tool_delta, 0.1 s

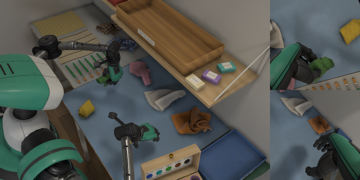R 45 963 572, 1 100 0, 75 -1 66, 60, tips 15 9 124, 21 84 125, 4 84 125, -13 85 121, -27 87 109. L -140 962 940, -50 73 46, -53 -68 50, 17, tips 15 -31 123, 21 -63 125, 4 -64 124, -12 -60 122, -28 -62 109. Base. Camera 1092, 1 75 67, 100 -1 0

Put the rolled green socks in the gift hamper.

R500500500500500500499i500500500m500500500 L500504495500500500485t501496499i500502499m500500500r500500500l500500500 B500500500
